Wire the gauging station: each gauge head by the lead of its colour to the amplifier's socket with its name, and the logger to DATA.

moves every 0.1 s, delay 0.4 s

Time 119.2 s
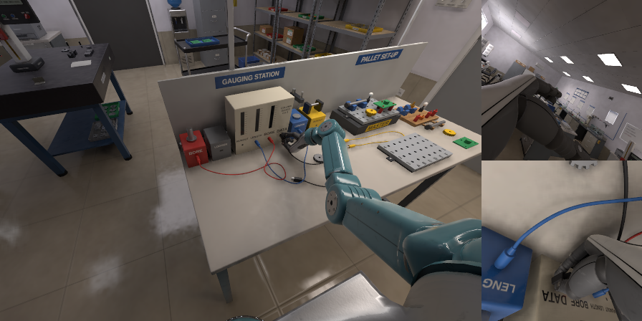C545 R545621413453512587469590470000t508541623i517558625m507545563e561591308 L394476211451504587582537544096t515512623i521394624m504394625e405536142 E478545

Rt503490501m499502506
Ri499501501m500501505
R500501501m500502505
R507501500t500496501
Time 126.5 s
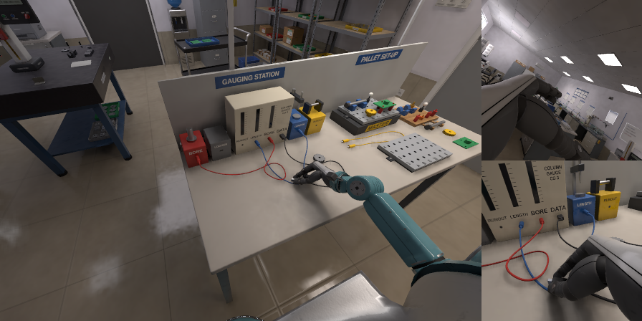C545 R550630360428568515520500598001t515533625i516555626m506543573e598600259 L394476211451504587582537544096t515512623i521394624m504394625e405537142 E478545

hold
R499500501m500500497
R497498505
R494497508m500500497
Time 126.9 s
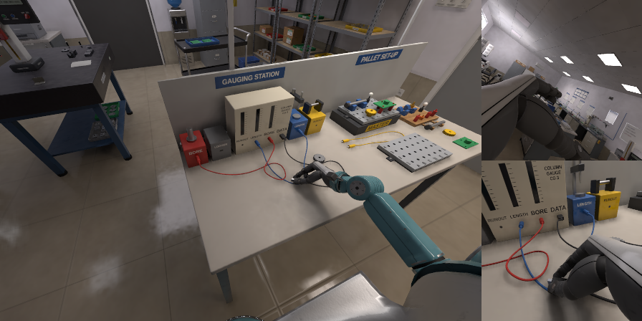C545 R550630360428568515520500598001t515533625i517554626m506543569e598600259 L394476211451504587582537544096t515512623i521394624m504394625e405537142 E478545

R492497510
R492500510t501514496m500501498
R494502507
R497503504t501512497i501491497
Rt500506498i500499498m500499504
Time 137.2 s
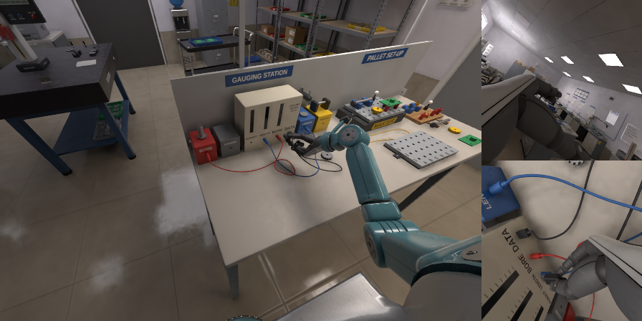C545 R544608391422501563501600500000t515537624i516560625m507544563e580600290 L394476211451504587582537544096t515512623i521394624m504394625e405536142 E478545

B500551500
B500541500
B500529500
B500515500
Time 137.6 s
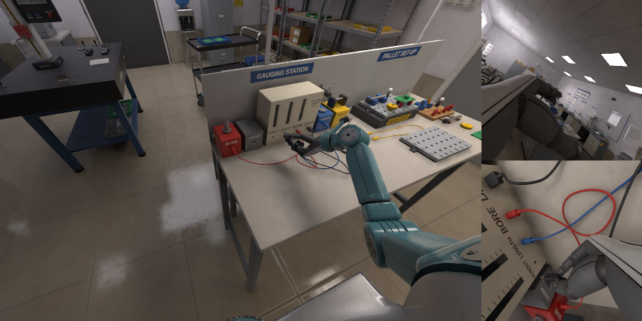C545 R545607391422501563501600500000t515537624i516560625m507544563e583600291 L394476211451504587582537544096t515512623i521394624m504394625e408536144 E478545

hold
hold
hold
hold
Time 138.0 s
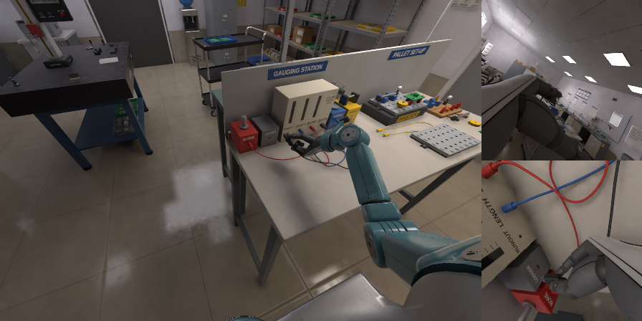C545 R545607391422501563501600500000t515537624i516560625m507544563e581600290 L394476211451504587582537544096t515512623i521394624m504394625e406537143 E478545

hold
hold
hold
R497505502
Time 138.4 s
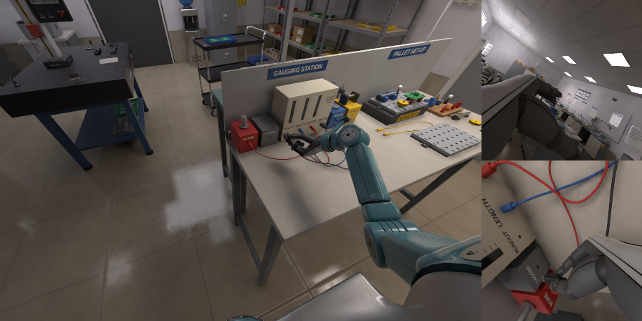C545 R545608391422501563501600500000t515537624i516560625m507544563e580600290 L394476211451504587582537544096t515512623i521394624m504394625e405537142 E478545

R492510504
R487518508
R485522511
R485523511
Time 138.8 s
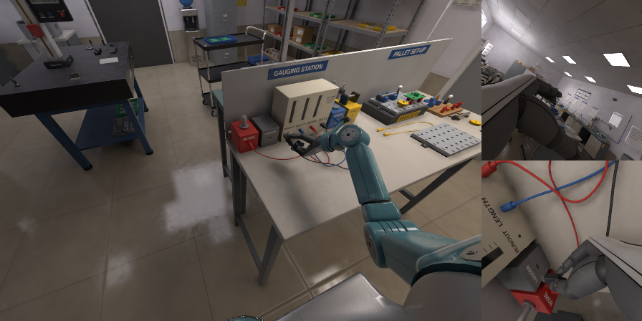C545 R545608391422501563501600500000t515537624i516560625m507544563e580600290 L394476211451504587582537544096t515512623i521394624m504394625e405537142 E478545

R488520511500500501500
R491516510
R495511508500500500500
R498506505
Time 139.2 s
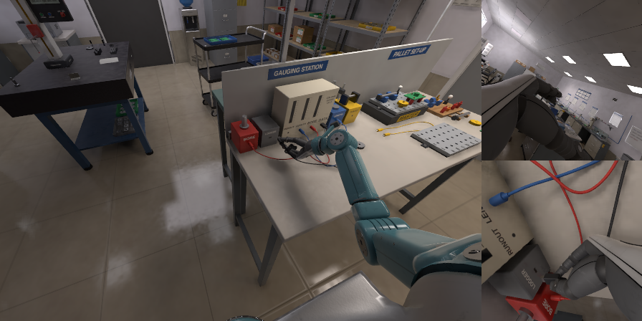C545 R540614394422501563501600500000t515537624i516560625m507544563e576600292 L394476211451504587582537544096t515512623i521394624m504394625e405537142 E478545

hold
R500500500
hold
hold
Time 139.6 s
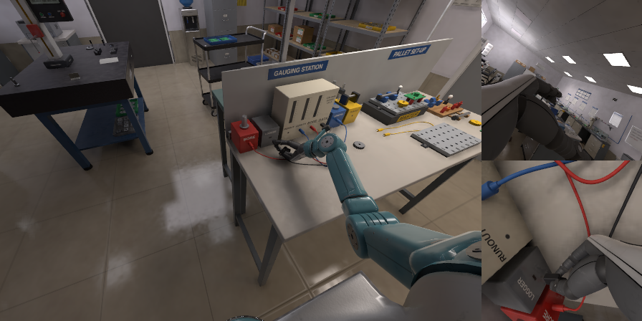C545 R536621398422500563500600500000t515537624i516560625m507544563e572599295 L394476211451504587582537544096t515512623i521394624m504394625e405537142 E478545

hold
hold
R501500500
R502500501
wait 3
R498499503
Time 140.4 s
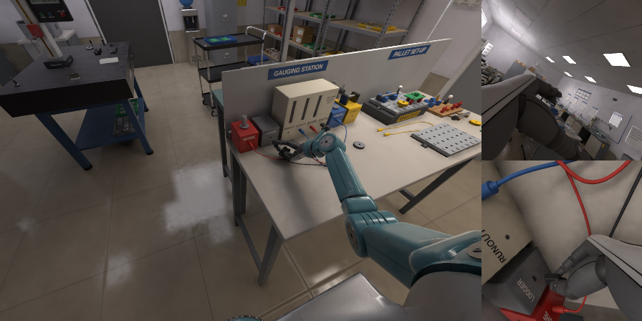C545 R536621398422500563500600500000t515537624i516560625m507544563e572599295 L394476211451504587582537544096t515512623i521394624m504394625e405537142 E478545

R496499507499499500500
R495499509
R496499508499499500500
R497499505
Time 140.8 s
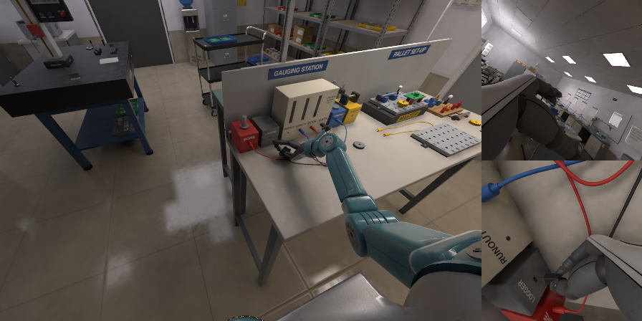C545 R536621399422500563500600500000t515537624i516560625m507544563e572599295 L394476211451504587582537544096t515512623i521394624m504394625e405537142 E478545

R498500504
R498500503
R499500503
hold
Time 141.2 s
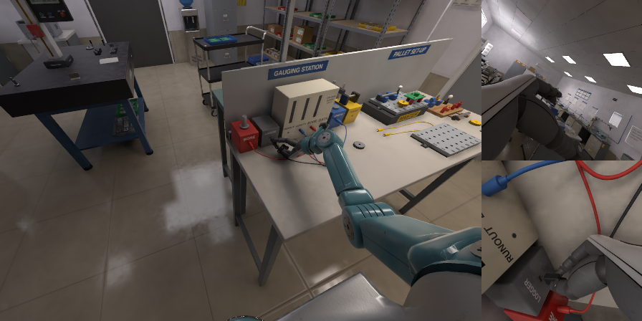C545 R535621402421501562500600499000t515537624i516560625m507544563e570597299 L394476211451504587582537544096t515512623i521394624m504394625e405537142 E478545

hold
hold
R500500499
R500500497
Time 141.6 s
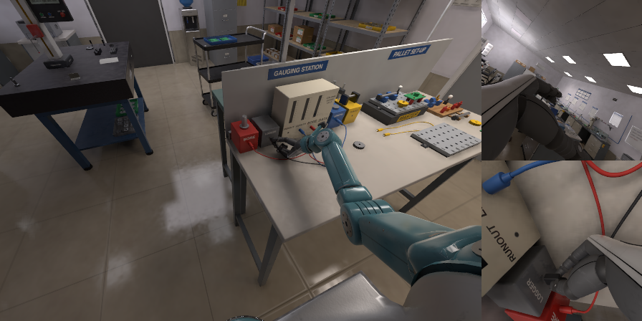C545 R534621403421501562500600499000t514538624i516560625m507544563e570596300 L394476211451504587582537544096t515512623i521394624m504394625e405537142 E478545

R501501496
R501502497
R500501499
R499500501
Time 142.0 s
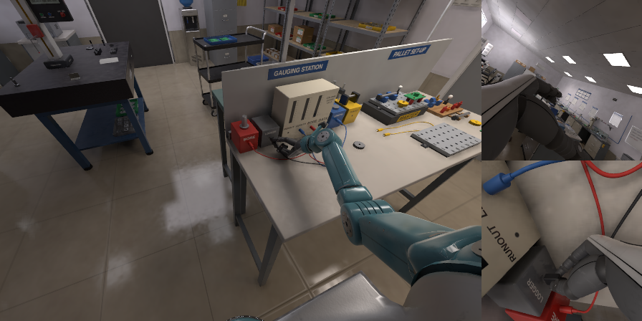C545 R534621403421501562500600499000t514538624i516560625m507544563e570596300 L394476211451504587582537544096t515512623i521394624m504394625e405537142 E478545

R499500502
R499500502
R499500502
R499500502
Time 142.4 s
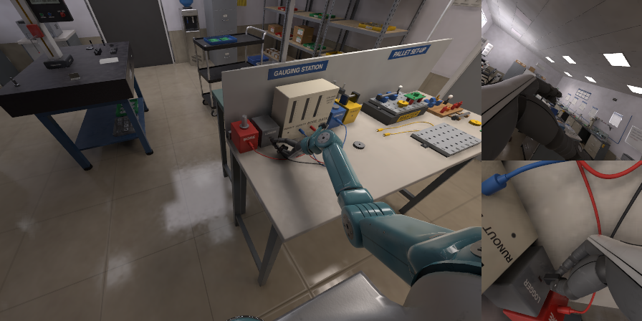C545 R534621402421501562500600499000t514538624i516560625m507544563e570597299 L394476211451504587582537544096t515512623i521394624m504394625e405537142 E478545

R499500502
hold
hold
hold
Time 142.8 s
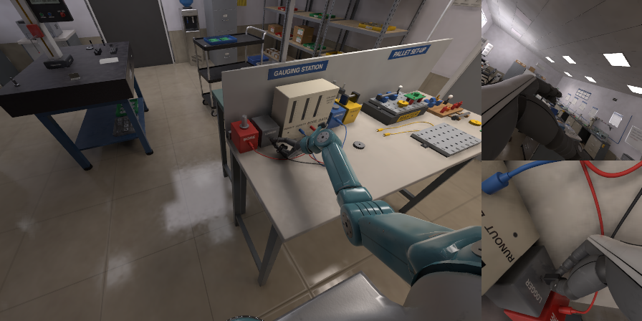C545 R534621403421501562500600499000t514538624i516560625m507544563e570596300 L394476211451504587582537544096t515512623i521394624m504394625e405537142 E478545

R499500501
R499500502
hold
hold
R500499503
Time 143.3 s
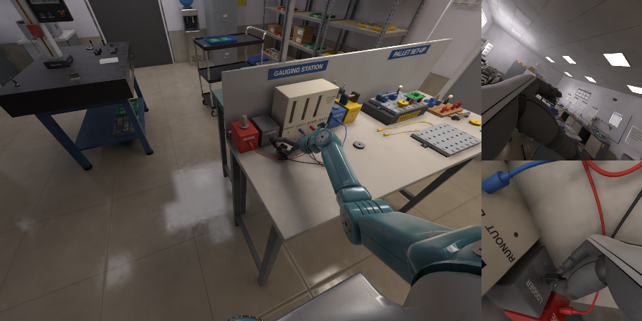C545 R534621403421501562500600499000t514538624i516560625m507544563e569596300 L394476211451504587582537544096t515512623i521394624m504394625e405537142 E478545

R500499504
R500498504
R500498503500502500500
R499498502499507500500
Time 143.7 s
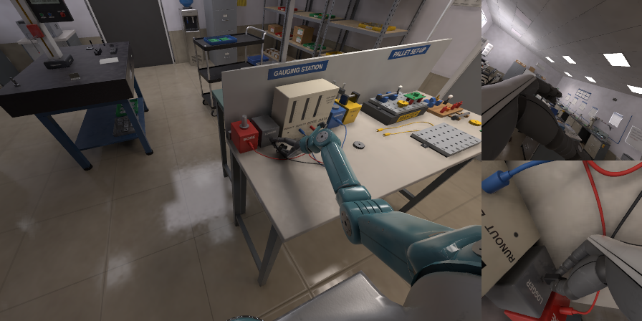C545 R534622403421501562500600499000t514538624i516560625m507544563e569596301 L394476211451504587582537544096t515512623i521394624m504394625e405537142 E478545

R498499501499512500500
R497499501499514501500
R497500500499515501500
R497499499498515501500
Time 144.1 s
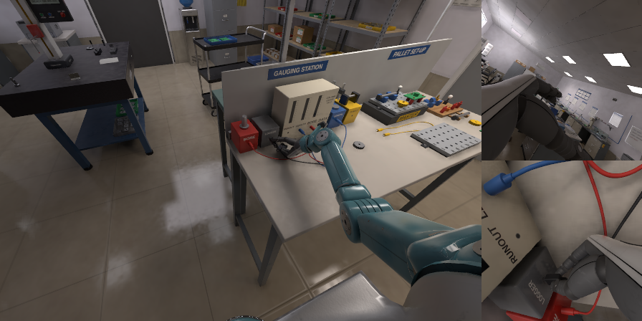C545 R534621404422501562500600498000t513538624i516560625m507544563e569595301 L394476211451504587582537544096t515512623i521394624m504394625e405537142 E478545

R497499499498515501500
R497499500498516501500
R497499501499516501500
R497499501499516500500e476506493
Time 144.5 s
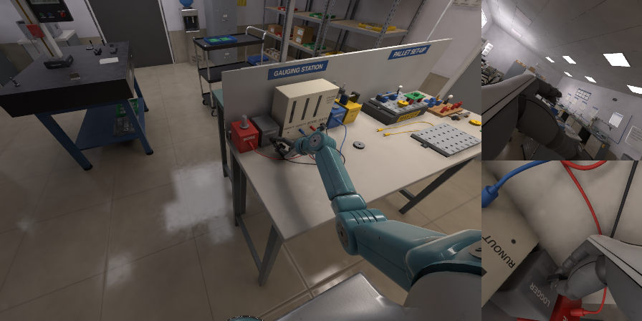C545 R534621404434502575499600496000t513538624i516560625m507544563e567600297 L394476211451504587582537544096t515512623i521394624m504394625e405537142 E478545

R497499501498516500500e470505494
R497499501498516501500
R497499501498515501500
R499499501499510500500
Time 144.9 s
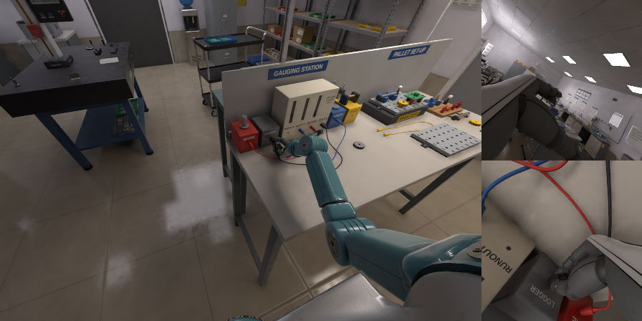C545 R533621404451504587497600494000t513538624i516560625m507544563e561603293 L394476211451504587582537544096t515512623i521394624m504394625e405537142 E478545

hold
R501500502
hold
hold
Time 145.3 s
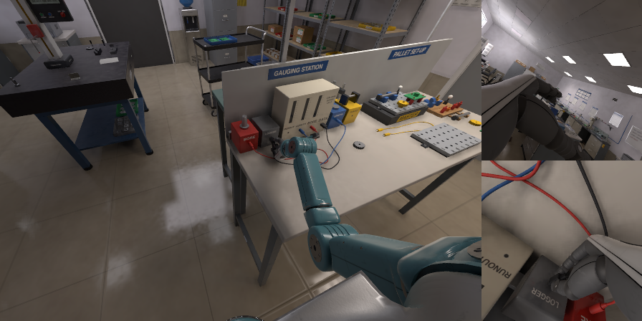C545 R533621404471506595495600492000t512538624i516560625m507544563e550605290 L394476211451504587582537544096t515512623i521394624m504394625e405536142 E478545

R501500503499498503500t504514495i502486495m500501500
R501500505497495506500t505521492i504479492
R502501506496494508500t505522492
R501500507495494510500i503479492
R500500507495496511500t505521492i502479491
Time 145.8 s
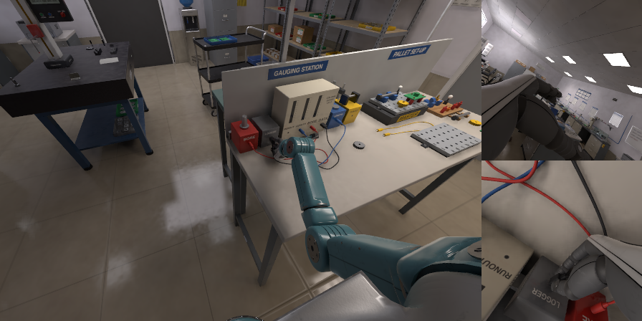C545 R533621404474507596495600492000t512538624i516560625m507544563e549605290 L394476211451504587582537544096t515512623i521394624m504394625e405537142 E478545

R499500507494499511500
R499500505495500510500
R499500505495500508500
R499501505497500505500
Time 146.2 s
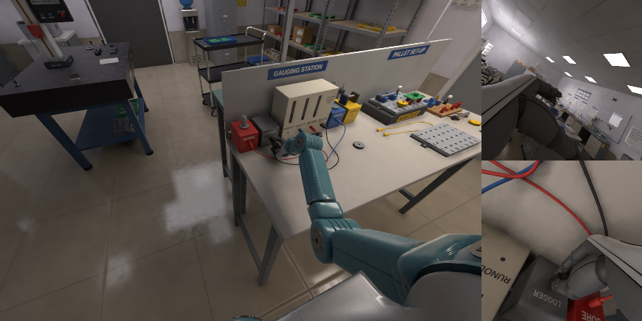C545 R533621405465509593483597485000t512539624i516560625m507545563e552603293 L394476210451504587582537544096t515512623i521394624m504394625e405537143 E478545

hold
hold
R498501505t507524490i497476489
R497501507500501499500t509535481i499466480
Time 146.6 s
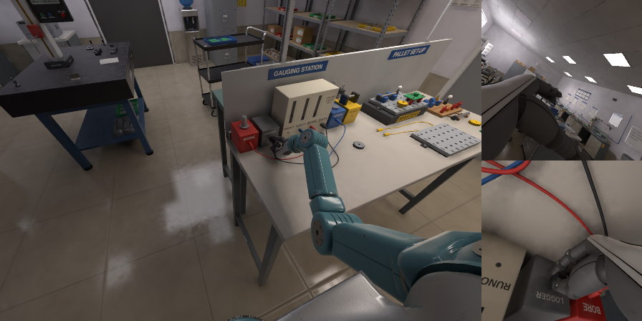C545 R533621406463510592471593478000t512540623i523558625m507545563e552601296 L394476211451504587582537544096t515512623i521394624m504394625e405537143 E478545

R496500508501501497500t510536479i502464478
R493499509503500495500t511536479i505463477
R492498510503500495500
R491498510
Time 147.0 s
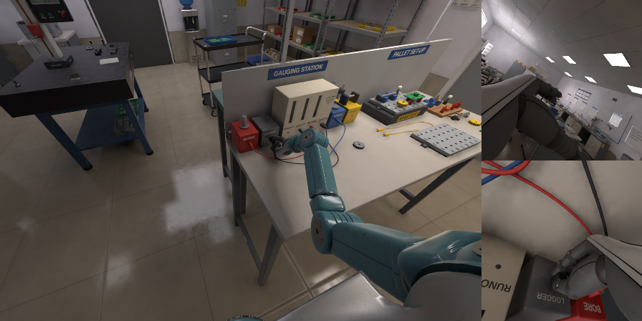C545 R533621406463510592470593477000t510541623i519558625m507545563e552601297 L394476211451504587582537544096t515512623i521394624m504394625e405537143 E478545

R491498511499500504500
R491498511496499510500
R491498511497499509500
R492498508499500504500
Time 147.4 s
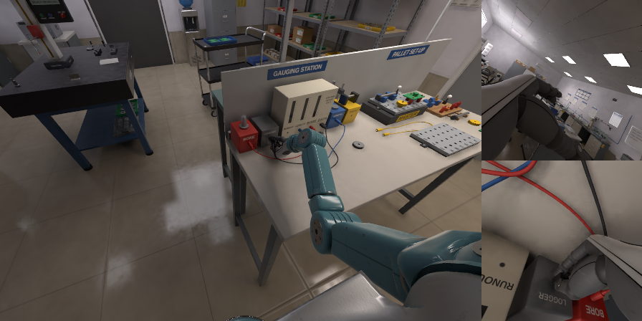C545 R533621407465511593475595480000t508542622i517559625m507545563e552601297 L394476210451504587582537544096t515512623i521394624m504394625e405537143 E478545

hold
hold
hold
R495498504
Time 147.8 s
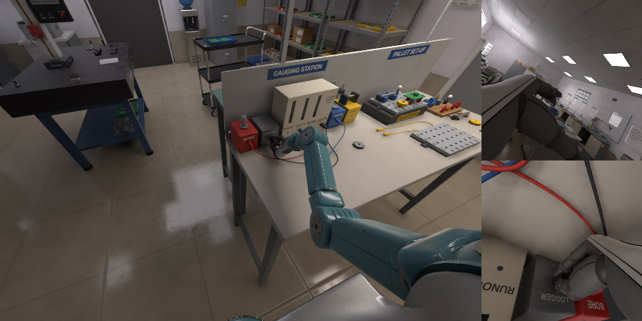C545 R533621407463512592467591475000t507542622i518558625m507545563e552599299 L394476211451504587582537544096t515512623i521394624m504394625e405537143 E478545

R497499501500500500500
R499499500
R500499498
hold
hold
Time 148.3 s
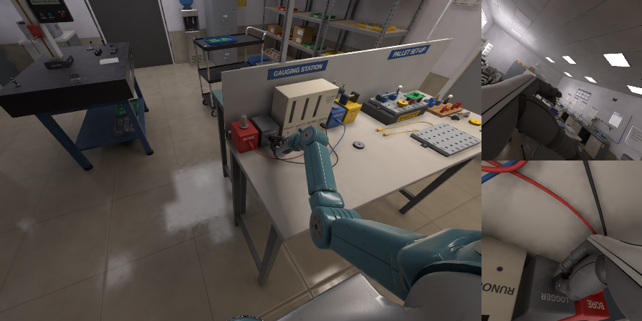C545 R533621407464511592466591475000t507542622i518558625m507545563e552600298 L394476211451504587582537544096t515512623i521394624m504394625e405537142 E478545

hold
hold
Rt513535481i506463478
Rt512525488i504472485m500499502
Rt509504498i500492496m500500506
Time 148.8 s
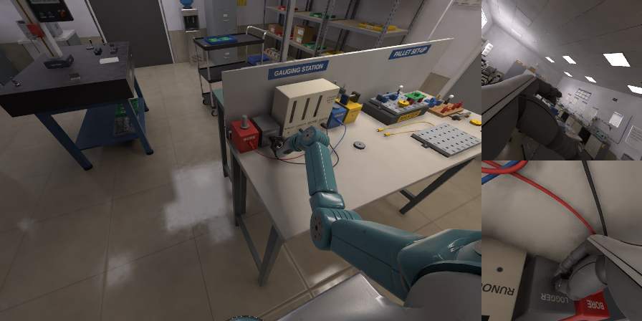C545 R534621406464512593466591475000t507542622i518558625m507545563e552600298 L394476211451504587582537544096t515512623i521394624m504394625e405536142 E478545

Rt508488502i498506500m499499509
Rt509486502i498508500m499499508
R500500499t508486502i498508501m499500506
Rt502493501i498505501m500500504
Rt499499500i499502500m500500504
R501501500i500499500m500500504
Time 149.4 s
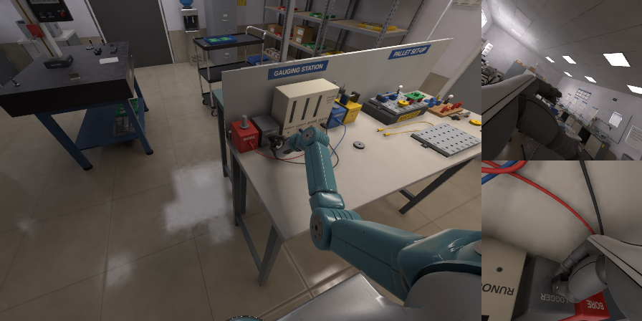C545 R533621406464512593466591475003t512535623i516562625m506544570e552600298 L394476211451504587582537544096t515512623i521394624m504394625e405537142 E478545

R508500499
R516499497500500499500m500501502
R521495494502500495500
R523488490504500491500m500500499
